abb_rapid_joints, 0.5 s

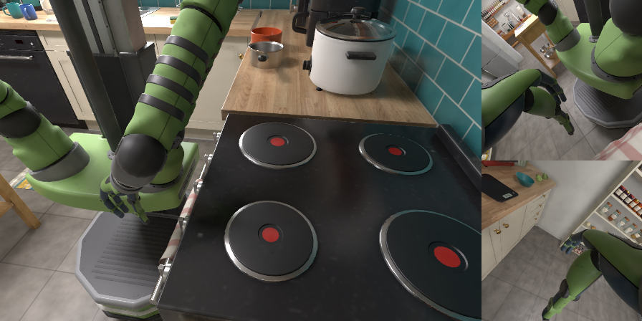R joints -51 42 -29 50 -16 69 29, 684 51 1117, 0 0 -100, 100 0 0, 118, tips 15 -28 141, 23 110 144, 6 110 144. L joints -40 -12 -45 144 8 54 -111, 289 234 809, 0 0 -100, 23 97 0, 51, tips 15 -8 146, 23 -74 144, 6 -73 144. Torso joints 268. Camera 637 550 1303, -76 -12 -64, -15 99 -1
T_ROB_R: MoveAbsJ [-50.9,41.9,-28.9,49.5,-16.1,68.8,28.6], vmax, fine, tool0;
T_ROB_R: g_MoveTo 118.1;
T_ROB_R: Set_thumb [15.1,-27.7,140.8];
T_ROB_R: Set_index [23.2,110.2,143.8];
T_ROB_R: Set_middle [6.2,110.4,143.8];
T_ROB_L: MoveAbsJ [-40.2,-11.7,-45.4,143.7,8.4,54.1,-111.5], vmax, fine, tool0;
T_ROB_L: g_MoveTo 50.7;
T_ROB_L: Set_thumb [14.9,-7.8,146.0];
T_ROB_L: Set_index [22.7,-73.6,143.7];
T_ROB_L: Set_middle [6.3,-73.3,143.6];
Set_torso [268.4];

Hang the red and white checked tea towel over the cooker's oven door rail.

T_ROB_L: MoveAbsJ [-40.9,-18.9,-34.2,134.7,7.1,67.0,-96.3], vmax, fine, tool0;
T_ROB_L: g_MoveTo 50.9;
T_ROB_L: Set_thumb [15.0,-8.1,146.1];
T_ROB_L: Set_index [22.8,-73.5,143.7];
T_ROB_L: Set_middle [6.3,-73.2,143.7];
